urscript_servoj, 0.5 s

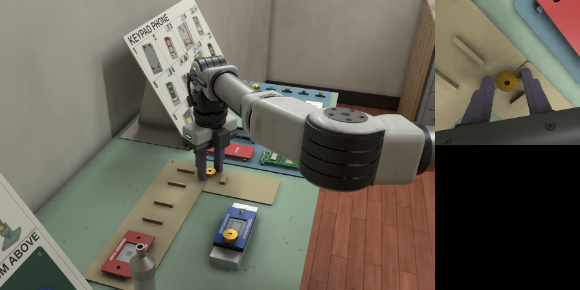R joints -32 95 97 83 85 84 -19, 818 -94 19, 1 0 -100, -52 -85 -1, 36. Torso joints 531. Base. Camera 570 638 563, 26 -81 -53, -95 -30 1
servoj([-0.5573, 1.6550, 1.6906, 1.4539, 1.4794, 1.4622, -0.3371])
rq_move(172)
set_torso([0.531])
set_base([0.000, 0.000, 0.0000])

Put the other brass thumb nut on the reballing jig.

rq_move(230)
